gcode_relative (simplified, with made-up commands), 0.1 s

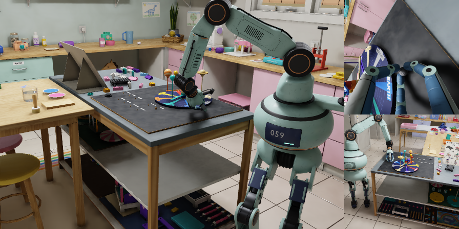R -86 -448 794, -73 1 -68, 68 0 -74, 15, tips 0 -13 144, 15 5 145, -16 7 145. Base. Camera 1372 286 1331, -80 -50 -34, -54 84 2

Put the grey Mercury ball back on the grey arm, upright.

G91 G1 X0.3 Y-0.3 Z-0.3 A0.1 B2.3 C0.0 S0.0
